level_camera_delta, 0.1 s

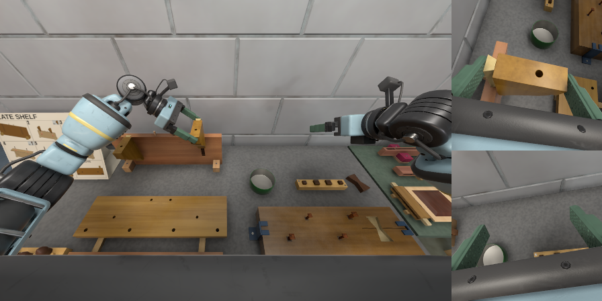R 325 286 363, -5 67 74, 100 0 8, 110. L -104 330 413, 76 65 0, -1 0 -100, 100. Base. Head 0 47. Camera 1400, 0 73 68, 100 0 0

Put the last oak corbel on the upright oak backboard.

R500500504500500500500 L499535504498500504483 B500500500
